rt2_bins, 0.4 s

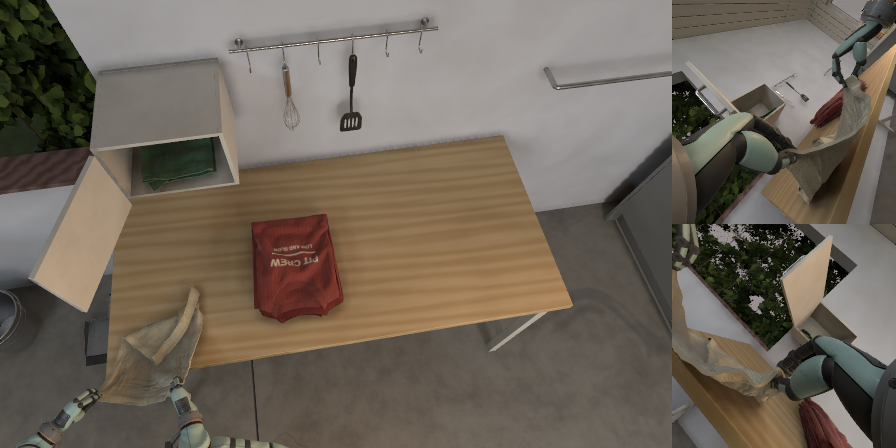R 432 -46 922, 65 18 -74, 71 19 67, 0, tips 13 35 103, 19 46 105, 7 45 105. L 431 190 922, 53 -47 -71, -53 47 -71, 0, tips 14 -37 103, 19 -45 105, 3 -45 105. Base. Camera 151 -459 2335, 46 -7 -89, -15 -99 0

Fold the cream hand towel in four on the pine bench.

0 128 128 161 128 128 128 255 128 128 128 128 128 128 128 128 128 128 128 161 128 127 128 255 128 128 128 128 128 128 128 128 128 128 128 128
